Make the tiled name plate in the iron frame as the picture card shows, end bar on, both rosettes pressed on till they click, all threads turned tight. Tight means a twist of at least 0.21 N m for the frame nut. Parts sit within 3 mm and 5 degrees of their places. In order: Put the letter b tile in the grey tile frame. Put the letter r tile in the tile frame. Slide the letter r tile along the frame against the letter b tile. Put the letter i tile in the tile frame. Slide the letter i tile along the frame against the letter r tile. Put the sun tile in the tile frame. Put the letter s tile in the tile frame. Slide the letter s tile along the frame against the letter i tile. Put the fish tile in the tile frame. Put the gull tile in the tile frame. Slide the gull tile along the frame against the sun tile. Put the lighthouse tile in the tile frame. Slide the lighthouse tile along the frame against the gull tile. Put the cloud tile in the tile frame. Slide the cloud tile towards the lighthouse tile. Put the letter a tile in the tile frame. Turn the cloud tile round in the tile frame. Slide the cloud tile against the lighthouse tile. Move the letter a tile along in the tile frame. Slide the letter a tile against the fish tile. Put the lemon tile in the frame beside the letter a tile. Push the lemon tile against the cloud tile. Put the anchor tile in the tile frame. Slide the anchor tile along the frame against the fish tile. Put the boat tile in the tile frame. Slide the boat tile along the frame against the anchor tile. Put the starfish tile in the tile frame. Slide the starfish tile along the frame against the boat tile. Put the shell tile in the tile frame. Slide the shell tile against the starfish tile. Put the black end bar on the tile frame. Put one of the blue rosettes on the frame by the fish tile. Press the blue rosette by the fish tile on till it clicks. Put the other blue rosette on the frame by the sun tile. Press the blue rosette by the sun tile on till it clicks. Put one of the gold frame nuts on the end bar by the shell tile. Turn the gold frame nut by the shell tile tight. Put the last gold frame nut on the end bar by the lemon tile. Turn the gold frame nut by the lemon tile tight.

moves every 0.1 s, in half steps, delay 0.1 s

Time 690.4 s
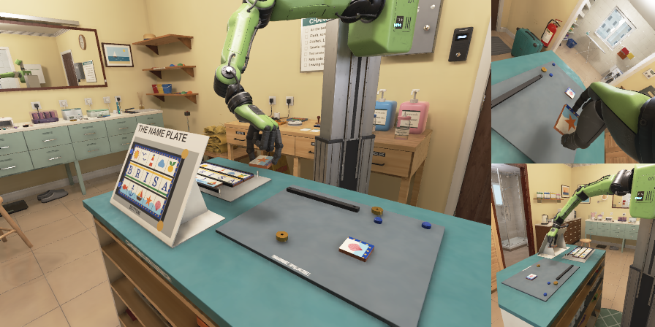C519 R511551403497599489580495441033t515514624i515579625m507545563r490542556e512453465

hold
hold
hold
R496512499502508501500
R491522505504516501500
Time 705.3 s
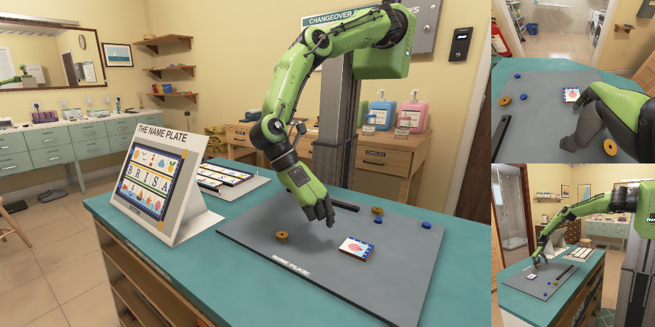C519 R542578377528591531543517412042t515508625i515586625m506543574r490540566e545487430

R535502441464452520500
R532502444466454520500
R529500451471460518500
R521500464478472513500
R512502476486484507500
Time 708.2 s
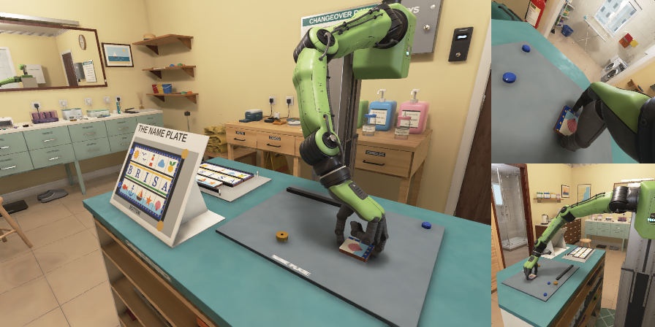C519 R558588361493599492574500433036t514511625i514580625m506543574r490540566e547488427

Rt501499500i501498500
Rt501504500i501493500m500500499r500500499
Rt501507499i501490499m500500497r500500497
hold
Rt501509499i501490499m500500497r500500497
Ri501490499m500500497r500500497
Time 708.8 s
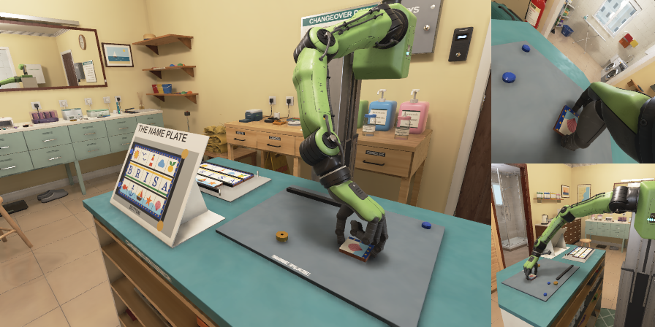C519 R558588361493599492574500433034t515512624i515579625m506543572r490541563e547488427

hold
Rt501509499m500500497r500500497
R497510497
R497498497505498497500i501490499m500500497r500501497
R495482495512494495500
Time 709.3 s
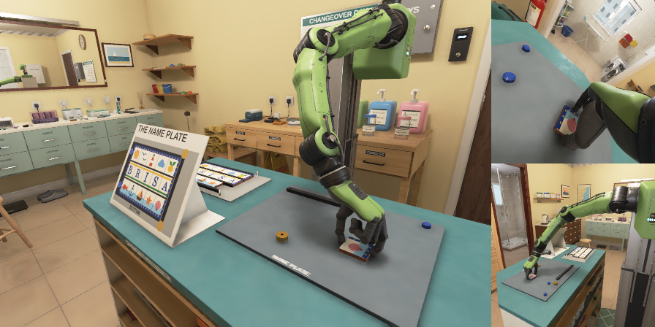C519 R558588361493599492575500433033t515513624i514578625m506544567r490541559e547488427

R498472493514492493500i501490499m500500497r500501498
R500472494514492493500
R501484496509496496500t500509500m500501498r500501499
R501496496504498499500
R499504496
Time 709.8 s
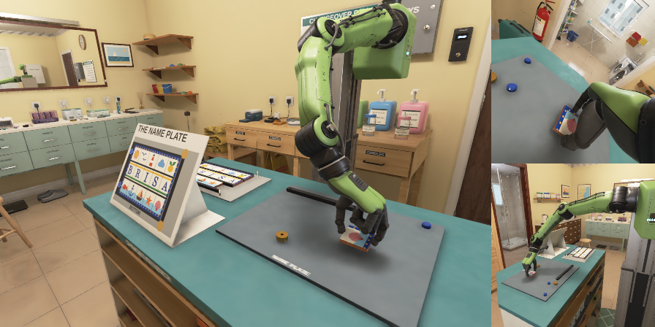C519 R558581361498600502578503437034t515512624i515577625m506544564r490542557e549484423

hold
hold
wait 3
R499496496e503488497
R499482496e503472497
R501464496e503458497
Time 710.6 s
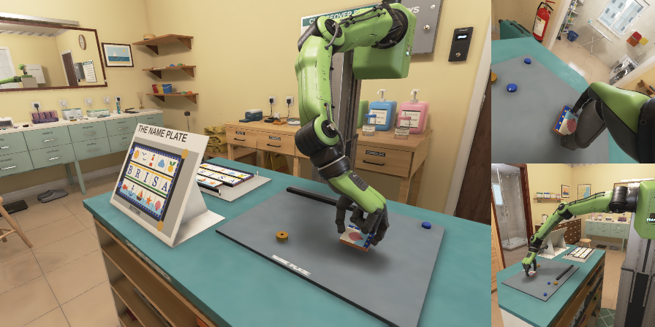C519 R558580361498600502578503438034t515512625i515577625m506544563r490543556e549483423

R500452498e503450495
R500448498e504446493
R500450500e503448495
R500454500e503450495
R500456500e503450497
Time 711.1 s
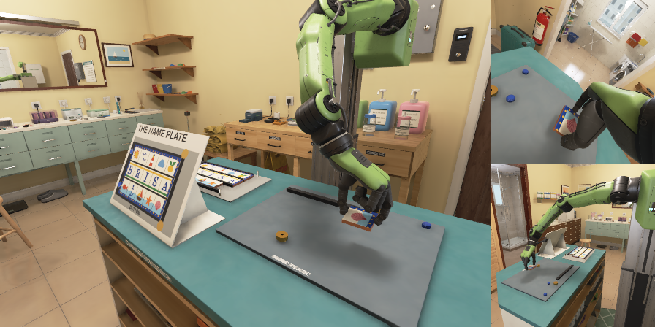C519 R558568360498600503578503438034t515512625i515577625m506544563r490543556e550471422

R500460500e500452498
R500472500e500458502
R500488498
hold
hold
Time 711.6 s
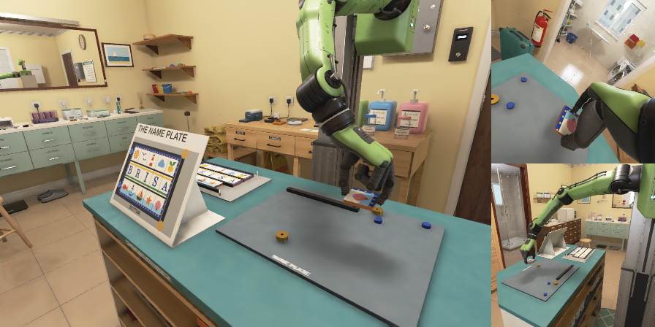C519 R558558361498600502578503438034t515512625i515577625m506544563r490543556e549460423

hold
hold
R498512500501506502500
R499522504503516503500
R496538509505530505500
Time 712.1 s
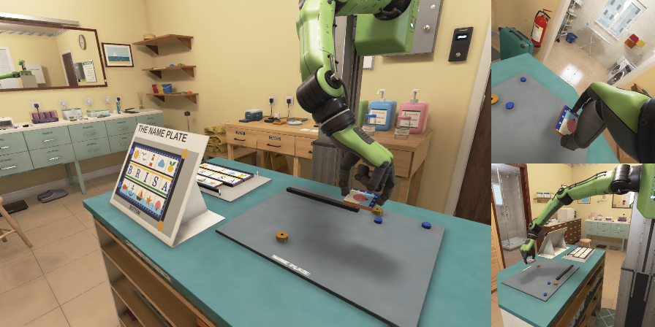C519 R558559361497600502577503436034t515512625i515577625m506544563r490543556e549461423

R493550513504542507500
R489554518504550509500
R488552522502556509500
R487546526500556508500
R486542530498556508500
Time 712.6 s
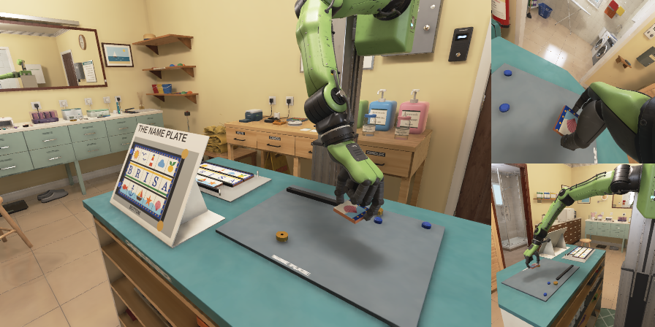C519 R556569366493599508548510413034t515512625i515577625m506544563r490543556e547462426

R484536533496556509500
R483530535494554509500
R485522535492552508500
R487514534490546508500
R489510526492534506500
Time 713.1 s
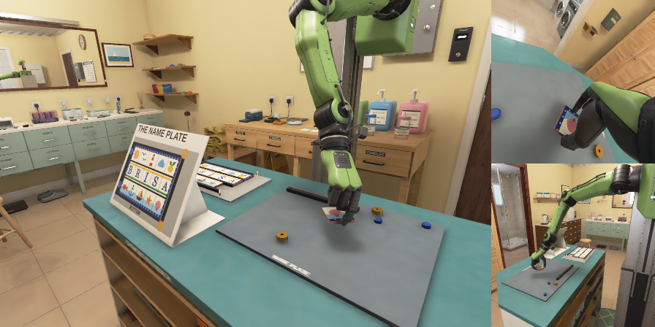C519 R551576375490599508500508400034t515512625i515577625m506544563r490543556e544464430

R494508517495522503500
R497506505498510501500
R500504500
hold
hold
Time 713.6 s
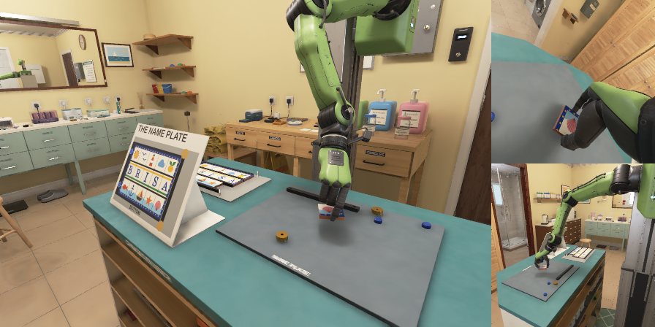C519 R549576380489599505482503402034t515512625i515577625m506544563r490543556e543464432

hold
hold
hold
B500500497
B500500487
B500500472
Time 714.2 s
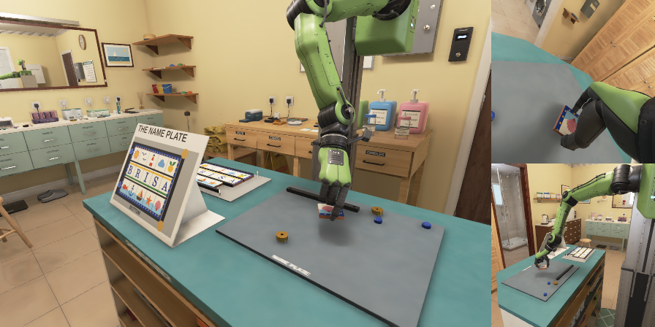C519 R549576380488599505482503402034t515512625i515577625m506544563r490543556e543464432

R498508500 B500500457
B500500444
B500500434
B500500428
R500506496500502500500 B500500424
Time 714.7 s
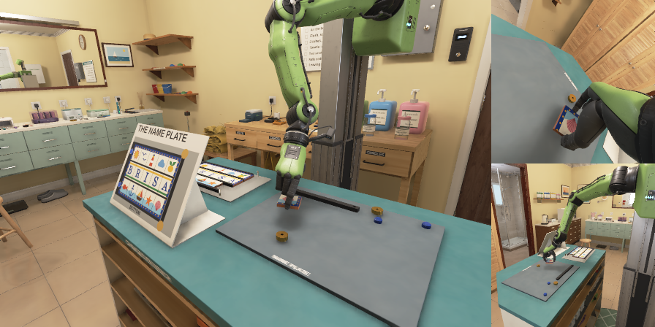C519 R524576397490599508464503407034t515512625i515577625m506544563r490543556e530464447

B500500422
R500506498 B500500425
R502506498500500500500 B500500431
Rt499510499m500501499r500501499 B500500439
B500500451
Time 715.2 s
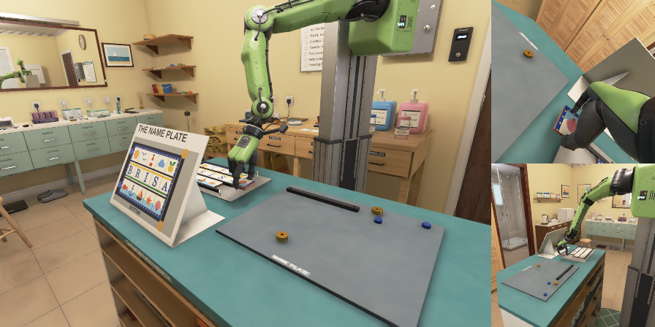C519 R495576428492599510440503420034t515512625i515577625m506545563r490543556e513464475

R503506493 B500500464
B500500479
hold
R502504493
hold
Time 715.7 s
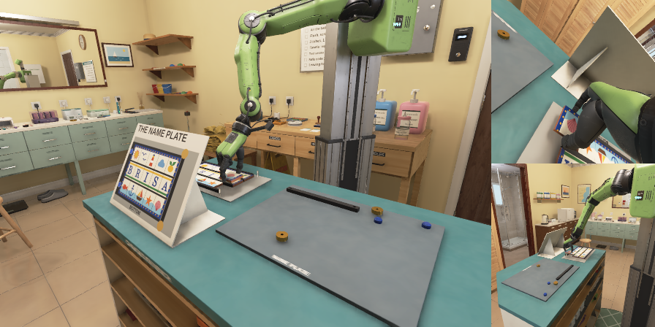C519 R487576441493599510433503426034t513512624i515577625m506545562r490543555e509464489

hold
hold
Rt501509499
hold
hold
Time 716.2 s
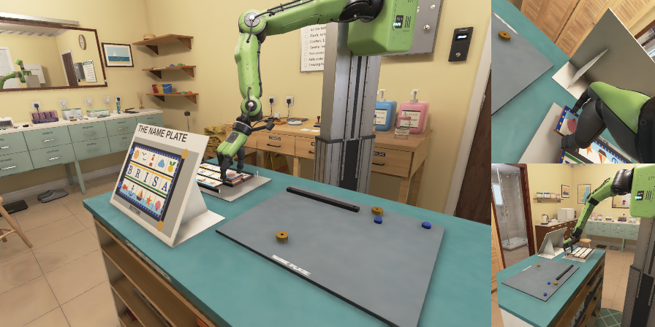C519 R487576440493599510434503425034t514512624i515577625m506545562r490543555e509464488

hold
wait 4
R498512494498500501500
R498520494499498503500t502510499
R502532493497498503500
R508542493497498503500
